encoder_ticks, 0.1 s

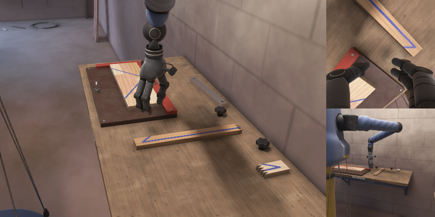R joints 93 46 -116 115 -68 -7 -53, 643 -261 913, -1 0 -100, -87 -49 1, 57, tips 0 -41 177, 15 39 178, -15 39 178. Torso joints 832. Base. Camera 203 -1236 1475, 39 79 -48, 90 -43 2
3107,2570,725,3353,1278,1963,1450,57,0,-41,177,15,39,178,-15,39,178,832,0,0,2048

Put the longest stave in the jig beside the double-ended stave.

3123,2596,707,3310,1290,1980,1179,57,0,-40,177,15,39,178,-15,39,178,833,0,0,2048
